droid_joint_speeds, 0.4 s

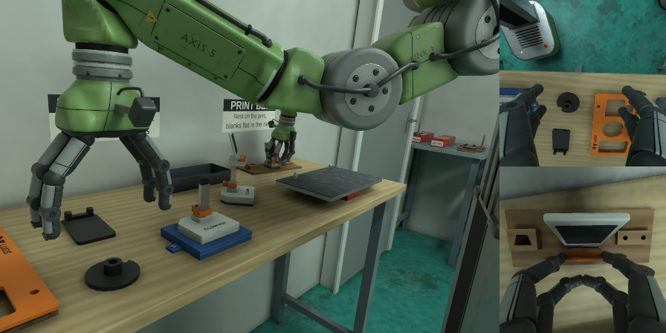R joints 31 3 51 38 149 98 -128, 523 -464 41, 14 -11 -98, -39 -92 4, 47, tips 19 -30 146, 18 33 146, -18 5 140, -18 -6 140. L joints 40 -24 75 63 117 152 -27, 373 439 161, 0 0 -100, 25 97 0, 118, tips 19 67 147, 18 -67 147, -18 -67 147, -18 67 146. Torso joints 827. Base. Camera 53 697 318, 44 -86 -24, -88 -47 7

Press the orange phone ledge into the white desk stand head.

[-0.01, 0.04, -0.07, -0.02, 0.03, -0.07, 0.04, 0.75, 0.000, 0.029, -0.025, 0.000, -0.037, -0.045, 0.000, -0.038, -0.037, 0.000, 0.038, -0.035, -0.01, 0.00, 0.00, 0.00, 0.00, 0.00, 0.00, 0.06, 0.000, 0.000, 0.000, 0.000, 0.000, 0.000, 0.000, 0.000, 0.000, 0.000, 0.000, 0.000, 0.000, 0.000, 0.000, 0.000]
